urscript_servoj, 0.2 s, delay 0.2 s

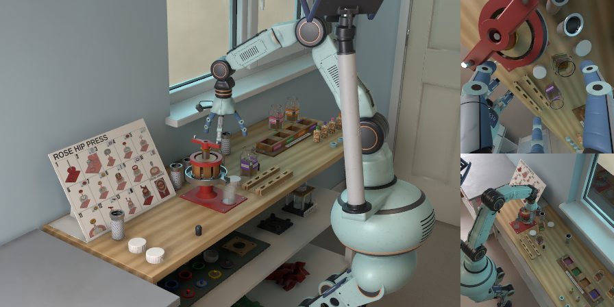R joints -14 18 96 -3 56 79, 470 115 208, 1 -1 -100, 44 -90 1, 142, tips 0 -80 147, 71 41 147, -71 41 147. Torso joints 240. Base. Camera -819 1816 1041, 55 -74 -39, -80 -60 1
servoj([-0.2433, 0.3198, 1.6760, -0.0565, 0.9838, 1.3849])
rq_move(0)
set_thumb([0.000, -0.080, 0.147])
set_index([0.071, 0.041, 0.147])
set_middle([-0.071, 0.041, 0.147])
set_torso([0.240])
set_base([0.000, 0.000, 0.0000])

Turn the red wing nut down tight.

servoj([-0.3414, 0.3889, 1.5699, -0.0700, 1.0310, 1.4857])
set_thumb([0.000, -0.082, 0.146])
